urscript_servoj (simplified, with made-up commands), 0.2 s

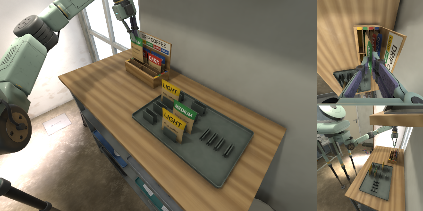R joints -48 100 68 62 -103 -102 81, 843 112 205, 12 -28 -95, 97 -18 18, 8. Torso joints 617. Base. Camera 268 -412 502, 59 39 -71, 56 -83 2
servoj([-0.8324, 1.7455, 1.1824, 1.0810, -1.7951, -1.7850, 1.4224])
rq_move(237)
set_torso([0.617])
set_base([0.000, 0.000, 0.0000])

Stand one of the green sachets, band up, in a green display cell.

servoj([-0.8644, 1.7019, 1.1775, 1.1473, -1.7752, -1.7431, 1.4098])
set_base([0.000, 0.000, -0.0001])
